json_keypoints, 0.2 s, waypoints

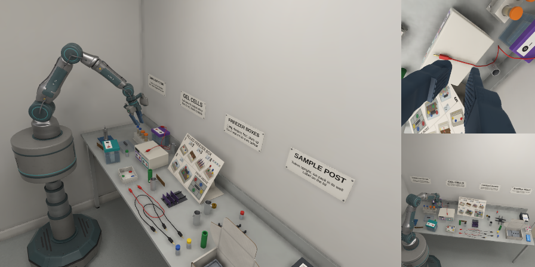R 595 -195 1159, 30 -9 -95, 90 37 25, 24. Base. Camera -54 -1713 1920, 55 70 -45, 81 -58 8
{"arm": {"points": [559.7, -183.9, 1273.4, 575.7, -202.9, 1154.0, 615.1, -186.8, 1164.7]}, "base": [0.0, 0.0, 0.000]}

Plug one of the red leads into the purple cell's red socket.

{"arm": {"points": [558.9, -184.4, 1265.9, 573.5, -204.1, 1146.1, 615.6, -187.1, 1157.6]}, "base": [0.1, 0.0, 0.000]}
